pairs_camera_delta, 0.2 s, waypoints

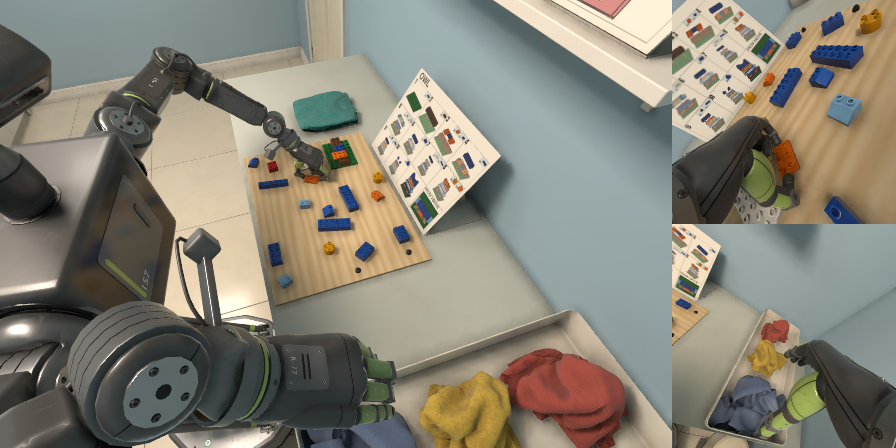R -10 174 377, 3 59 80, 99 -15 7, 96, tips 15 -12 123, 21 106 124, 4 106 125, -13 107 122, -28 104 102. L -79 -147 1127, 3 60 80, -97 -17 17, 29, tips 16 -16 107, 16 -77 108, 6 -43 75, -10 -40 66, -21 -39 59. Base. Camera 820, -3 -60 -80

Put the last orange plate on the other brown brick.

R: position x=+1 y=-1 z=+1 | L: position x=+0 y=+2 z=+3 rotation rx=+0.3 ry=+0.1 rz=-0.1 grip=-17 thumb thumb_x=+0 thumb_y=-7 thumb_z=-1 index index_x=+1 index_y=+8 index_z=-2 middle middle_x=+0 middle_y=+0 middle_z=-2 ring ring_x=+0 ring_y=+0 ring_z=-2 little little_x=+0 little_y=-1 little_z=-1 | base forward=+0 left=-1 turn_left=+0.0
